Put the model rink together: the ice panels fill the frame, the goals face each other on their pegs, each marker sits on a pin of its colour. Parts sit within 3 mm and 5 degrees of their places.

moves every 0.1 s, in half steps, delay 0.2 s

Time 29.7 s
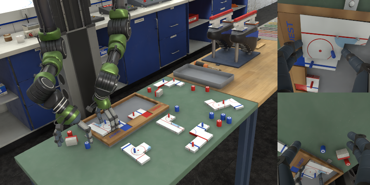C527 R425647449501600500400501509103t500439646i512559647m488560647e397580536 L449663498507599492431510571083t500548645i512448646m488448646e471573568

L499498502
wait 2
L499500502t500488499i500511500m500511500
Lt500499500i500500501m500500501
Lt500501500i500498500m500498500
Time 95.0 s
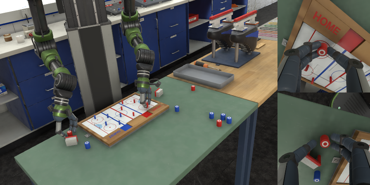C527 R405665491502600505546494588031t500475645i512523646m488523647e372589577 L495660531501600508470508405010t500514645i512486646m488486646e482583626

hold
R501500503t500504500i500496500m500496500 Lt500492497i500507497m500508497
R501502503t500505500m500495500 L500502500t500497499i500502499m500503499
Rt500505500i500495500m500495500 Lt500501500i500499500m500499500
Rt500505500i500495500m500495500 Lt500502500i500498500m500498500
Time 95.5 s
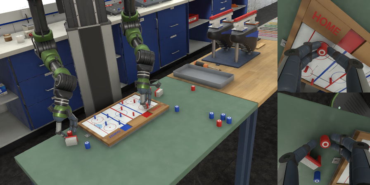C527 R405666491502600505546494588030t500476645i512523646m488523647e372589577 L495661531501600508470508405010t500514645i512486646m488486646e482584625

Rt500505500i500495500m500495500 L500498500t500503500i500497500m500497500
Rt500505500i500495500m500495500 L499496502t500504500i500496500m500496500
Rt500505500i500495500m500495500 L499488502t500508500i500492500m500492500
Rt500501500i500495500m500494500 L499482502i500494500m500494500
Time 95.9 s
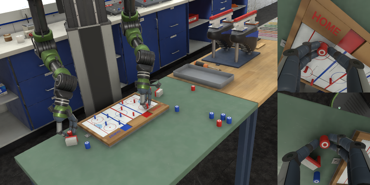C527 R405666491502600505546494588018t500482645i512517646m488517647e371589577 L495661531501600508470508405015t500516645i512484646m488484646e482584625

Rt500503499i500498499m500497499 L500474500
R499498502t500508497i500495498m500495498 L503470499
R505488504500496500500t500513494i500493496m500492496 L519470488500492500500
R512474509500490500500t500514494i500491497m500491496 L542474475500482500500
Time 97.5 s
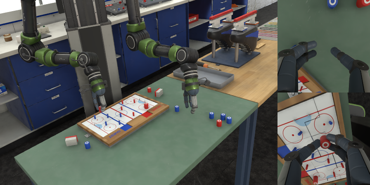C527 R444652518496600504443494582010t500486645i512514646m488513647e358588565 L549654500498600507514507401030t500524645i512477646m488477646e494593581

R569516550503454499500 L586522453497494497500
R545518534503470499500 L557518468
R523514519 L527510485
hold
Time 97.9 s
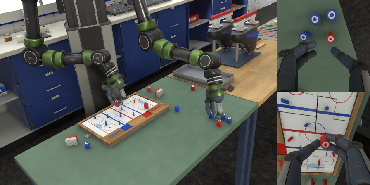C527 R460653529494600502417494555010t500486645i512514646m488513647e365591558 L569658490498600506520507402030t500524645i512477646m488477646e509589565

R499500502501498498500 L500498500
hold
hold
hold
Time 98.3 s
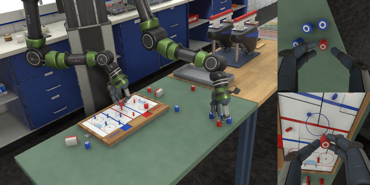C527 R464655533494600503412494546010t500486645i512514646m488513647e368591557 L574660487499600506521506402030t500524645i512477646m488477646e513587562

R499500502
R499502502504500501500 L499502502500498500500
R498504499507502503500 L499504502
R498506499507502503500 L499508502
R498508499 L499510502
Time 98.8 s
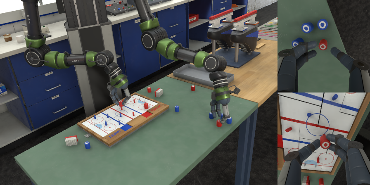C527 R464655533494600503412494546010t500486645i512514646m488513647e367591557 L574660486499600506521506402030t500524645i512477646m488477646e512587562

R499510502 L497512501
R499510502t500511496i500490496 L497512501
R497512501 L497512501
R497512501 L497510501
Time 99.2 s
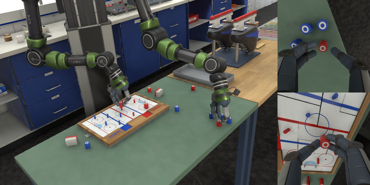C527 R464657532493600507412491547010t500486645i512514646m488513647e369591557 L574661487499600506522506403030t500524645i512477646m488477646e513587562

R497512501 L499508502
R499512502 L499508502
R499514502 L499508502
R499512502
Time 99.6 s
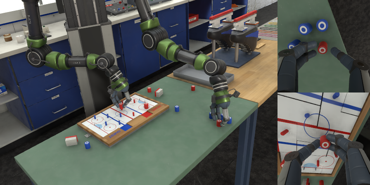C527 R464659532493600507412491547010t500486645i512514646m488513647e369592557 L574664486499600506522506403030t500524645i512477646m488477646e513587562

R497508501
hold
L497498501
hold
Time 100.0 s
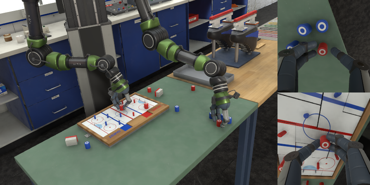C527 R464661533493600507412491547010t500486645i512514646m488513647e369592557 L574665487499600506522506403030t500524645i512477646m488477646e513587561

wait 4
R499500502
hold
hold
Rt500506498i500495498m500494498 Lt500496500i500504500m500505500
R498500499t500499500i500499500m500499500 L497500501
Rt500499500i500502500m500502500 Li500504500
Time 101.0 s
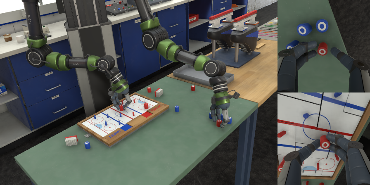C527 R464662533493600506412491547010t500486645i512514646m488513647e369592557 L574665487499600506522506403030t500524645i512477646m488477646e513587561

Rt500497500i500503500m500503500 Lt500496500i500504500m500505500
Rt500497500i500504500m500504500 Lt500496500i500504500m500505500
R499496502t500492500i500508500m500509500 Lt500496500i500504500
R499490502t500488500i500512500m500513499 Lt500496500i500504500m500505500
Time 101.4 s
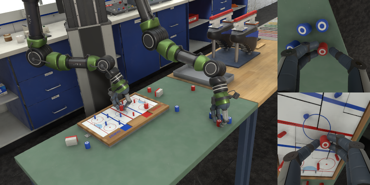C527 R464662532493600506412491547015t500483645i512516646m488515647e369592557 L574666487499600506522506403020t500519645i512481646m488483646e513587561

R499482502i500510500 Lt500496500i500504500m500505500
R497476501i500506500m500506500 Lt500501500i500501500m500505500
R496470500 L497496503t500498499i500502499m500502499
R488474491500504500500 L492486503t500493497i500505498m500504498
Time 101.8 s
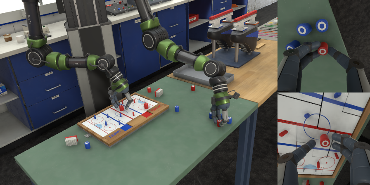C527 R464660532493600506412491547035t500473645i512526646m488526646e369592557 L574666487499600506522506403013t500516645i512484647m488486647e513587561

R477478481500508500500 L483474506t500487495i500508497m500507496
R463484467498516499500 L459458512501504498500t500487495i500508497m500508496
R450484456498522499500 L434450522500506500500i500509497m500509497
R437486440498528499500 L403444532500510500500m500509497
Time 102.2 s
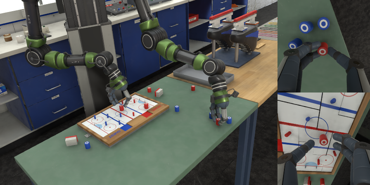C527 R462656530493600507413491549040t500471645i512528646m488528647e368591558 L573663487499600506522506403010t500515644i512485646m488488646e512587562

R426488429498534499500 L381448538500512500500
R420492423496538499500 L364462543500514500500t500490496
R419494420496542500500 L357478544502518501500
R418496418496544500500 L354488547502520501500
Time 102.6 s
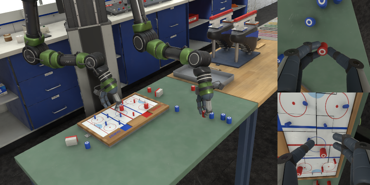C527 R452653520495600507423492563040t500471645i512528646m488528647e363590563 L556654492500600506516505401010t500514644i512485646m488488646e501591572

R418500418497544501500 L354494547501524503500
R418504418496544500500 L354496547499528502500
R417506419496544500500 L354498547499530502500
R417508419496544500500 L352498547499534502500
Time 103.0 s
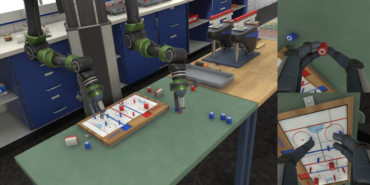C527 R438653505498600507442493581040t500471645i512528646m488528647e363589571 L531652500501600506503506400010t500514644i512485646m488488646e489593588

R417510419497544501500 L354500547499536502500
R423512422497540503500 L355502545499542502500
R428512426497536503500 L359504545501544503500
R440514439497530503500 L372506539501542503500
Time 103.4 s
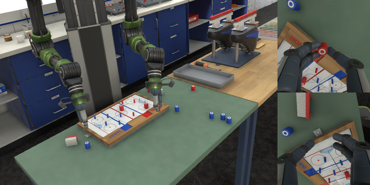C527 R423654491500600506465494594040t500471645i512528646m488528647e369589576 L505652508502600506483506402010t500514644i512485646m488488646e485591604

R451516449497524501500 L391510534501536503500
R465516463497516501500 L418516525499528502500
R475512476497510501500 L444518517499520502500
R485506488497506501500 L470514510
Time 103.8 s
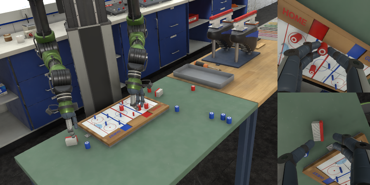C527 R413657480500600505483495598040t500471645i512528646m488528647e375590574 L484653515503600506460506409010t500514644i512485646m488488646e490589613

R495502496
hold
hold
hold
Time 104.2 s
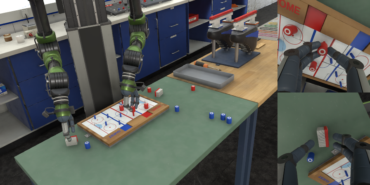C527 R411658478500600504486496599040t500471645i512528646m488528647e377591573 L478655516503600505454506412010t500514644i512485646m488488646e493588614

hold
hold
L500500500
hold
L502500501
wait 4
R500502500 L498502499503500499500
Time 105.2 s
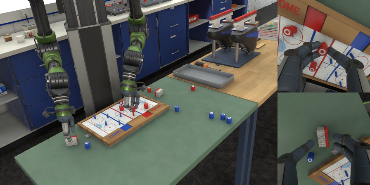C527 R411658478500600504486496599040t500471645i512528646m488528647e377591573 L479655516503600505454506412010t500514644i512485646m488488646e493588614

R498506499 L496504499506500500500
R498510499 L496506499
R498512499 L499508502
R500512500 L500510500
R500512500 L500512500
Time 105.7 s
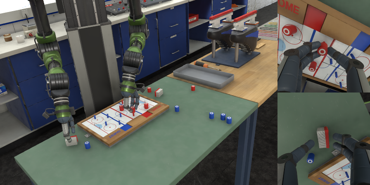C527 R411659478500600504486496599040t500471645i512528646m488528647e377591573 L478656516503600508454508412010t500514644i512485646m488488646e493589613

R501510503 L500512500i500510496m500509496
R499510502 L499514502
R499508502 L499514502
R500506500 L499514502
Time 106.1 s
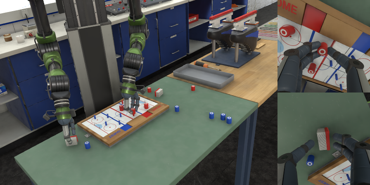C527 R411662478500600504486496599040t500471645i512528646m488528647e377591572 L478658516503600508454508412010t500514644i512486646m488488646e493589612

R500504500 L499512502
hold
R499502502
hold
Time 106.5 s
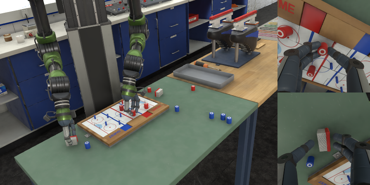C527 R411663477500600504486496599040t500471645i512528646m488528647e377591572 L478661516503600508454508412010t500514644i512486646m488488646e493589612

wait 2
R501500503t500504500i500495500m500495500 L500500500t500495498i500505498m500504498
L500502500t500501500i500501500m500501500
Rt500504500m500495500 Lt500501500i500498500m500499500
Rt500504500i500495500m500494500 Lt500502500i500497500m500497500
Rt500504500i500495500m500495500 L499498502t500503500i500496500m500496500
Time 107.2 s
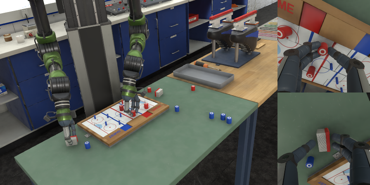C527 R411663478500600504486496599033t500474645i512524646m488524647e377591572 L478661516503600508454508412012t500516645i512485646m488487646e493589612

Rt500504500i500495500m500494500 L499494502t500507500i500493500m500490500
Rt500504500i500495500m500494500 L499490502t500507500i500493500
Rt500499500i500495500m500494500 L499484502i500495500
Rt500502499i500499499m500498499 L499478502t500503500
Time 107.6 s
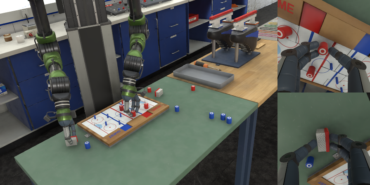C527 R411663478500600504486496599025t500478645i512520647m488519647e377591572 L478661516503600508454508412019t500519645i512481646m488483646e493589612

R499498502t500507498i500497499m500496498 L504472501
R501492503500502500500t500512496i500495498m500494497 L525472497500494500500
R504484506500506500500t500512496i500493498m500493497 L552476494500486500500t500500501
R513472511500514500500i500492498m500491497 L588484488498476499500
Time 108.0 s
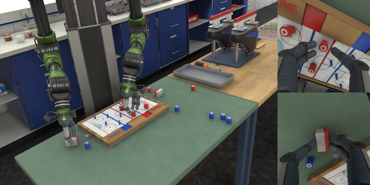C527 R411663478500600504486496599023t500478645i512518646m488517647e377591572 L479657516503600508454508412030t500525645i512477646m488477646e493589612

R521462519500524500500i500492497 L620488483498468499500
R534454530500538500500t500509497 L646492481498462499500
R545452540500552500500 L660494477498460499500
R560458550500568500500 L667496478499464497500
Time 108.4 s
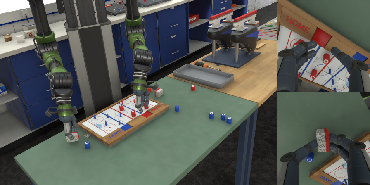C527 R413658480500600504496496600021t500480644i512518646m488518647e376591572 L494654513501600507467507406030t500525646i512476646m488476646e488589612

R567470555500578500500 L669498476499468497500
R569486554500580500500 L669500476499472497500
R566500553500576500500 L670504479501474498500
R555510546500564500500 L669506478499480497500
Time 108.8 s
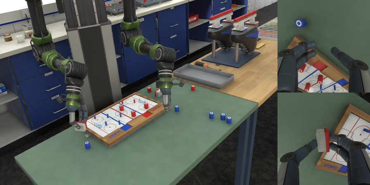C527 R422652487501600504529496596021t500480645i512518646m488517647e372591569 L519653510499600507486506401030t500524646i512476646m488476646e483591600

R545514539502552501500 L666510479500484496500
R530516528502536501500 L653518481499488497500
R521516519503524499500 L632524484499492497500
L599524486499494497500
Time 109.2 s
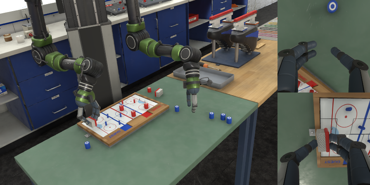C527 R432653495502600502565497576021t500480645i512518646m488517647e375592561 L549655506499600506499506400030t500524646i512476646m488476646e491593584

R502506505 L567518491
L534510496
hold
R497498501500500500500
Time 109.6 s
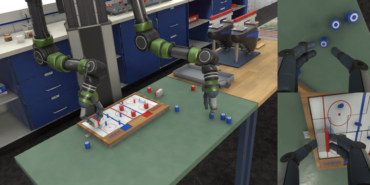C527 R435655498503600503572496569021t500480645i512518646m488517647e377592559 L569659503499600506504506400030t500524646i512476646m488476646e503591574

hold
hold
hold
hold
R499500502
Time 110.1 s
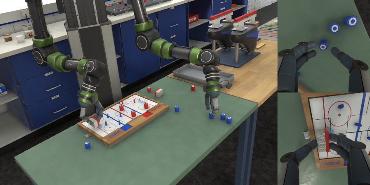C527 R435655498503600503572496569021t500480645i512518646m488517647e377592559 L570660503500600506504506400030t500524646i512476646m488476646e504591573

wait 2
L497500501
R500500500502498501500 L497502501
R500502500 L497506501
R500504500501498503500 L497510501
R499506502 L497512501
R499506502 L497512503
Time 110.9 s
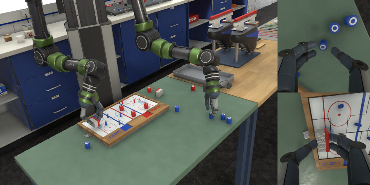C527 R435655498502600504572496569021t500480645i512518646m488517647e377592559 L570660503500600506504506400030t500524646i512476646m488476646e504591573

R499506502 L497512501
R499506502 L499512502
R497508501 L499512502
R497510501 L499510502
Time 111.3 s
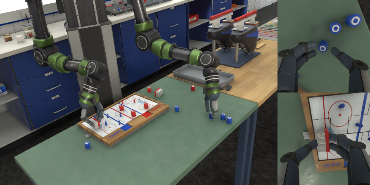C527 R435657498501600504572496570021t500480645i512518646m488517647e377592559 L570663503500600506504506400030t500524646i512476646m488476646e505591573

R497510501 L499508502
hold
hold
hold
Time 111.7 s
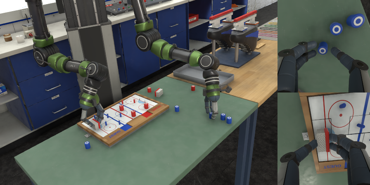C527 R435658498501600504572496570021t500480645i512518646m488517647e378592559 L570665503500600506504506400030t500524646i512476646m488476646e505591573

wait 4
R497500501t500506499i500494499m500493498 L497500501t500495500i500504501m500504501
R497502501t500502500i500498500m500498500 L498502499
Rt500499500i500501500m500501500 Lt500494500i500504500m500505500
Rt500498500i500502500m500503500 Lt500494500i500506500m500506500
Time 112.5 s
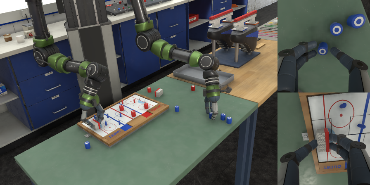C527 R435659498501600504572496570021t500479645i512518646m488517647e378592559 L570665503500600506504506400029t500524646i512477646m488477646e505591573

R499498502t500497500i500504500m500504500 L499498502t500495500i500506500m500506500
R499496502t500496500i500504500m500504500 Lt500494500m500506500
R499490502i500505500m500505500 Lt500494500i500506500m500506500
R497486501t500499500m500505500 Lt500500499i500501499m500506499
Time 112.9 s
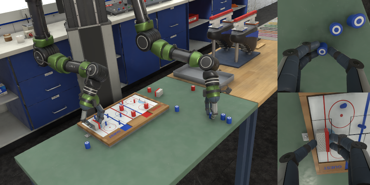C527 R435659498501600504572496570027t500476645i512521647m488521647e378592559 L570666503500600506504506400015t500516646i512483647m488484647e505591573

R497480501t500499500 Lt500495498i500505498m500505498
R498478499 L497496501t500490495i500508496m500507496
R497476492501496498500i500501500 L490484503t500487495i500509497m500508497
R494476481501490498500 L480470503500502500500t500490496i500507498m500506498
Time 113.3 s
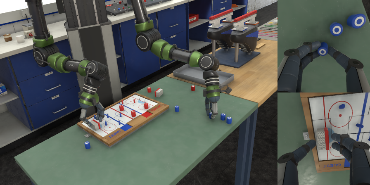C527 R435656498501600504572496570034t500474645i512525647m488526647e377592559 L570666503500600506504506400012t500515646i512485647m488487647e505591573

R490478464501484498500 L450456507500506500500
R490482447500476500500 L421448511500512500500i500508497m500507497
R486494429501468498500 L387446515500518500500m500508497
R482508416499462497500 L364450519500524500500t500490496i500509497m500509497
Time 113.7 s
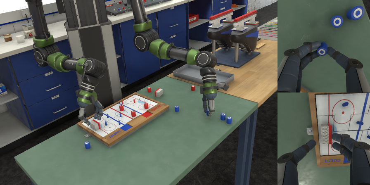C527 R434653495502600504568495573035t500474645i512525647m488526647e378592559 L567662503500600506503506400010t500514645i512485647m488486647e502592575

R482520412499458497500 L348462522502528501500t500488495i500510496m500509496
R482528416499458497500 L340476523502532501500m500510496
R486530430498464499500 L338486522501536503500i500511496
R490528443498470499500 L338490522499542502500
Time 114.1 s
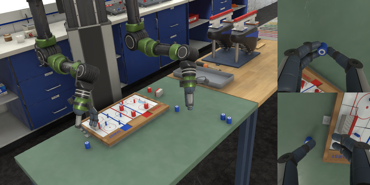C527 R432654479502600506549494587035t500474645i512526647m488526647e382593557 L542653507502600506488506401010t500514645i512485647m488487647e490593586

R491522460498478499500 L338492522499546502500
R495514473498486499500 L337494524499550502500
R496508488498492499500 L337496524499552502500
L338498522499556502500
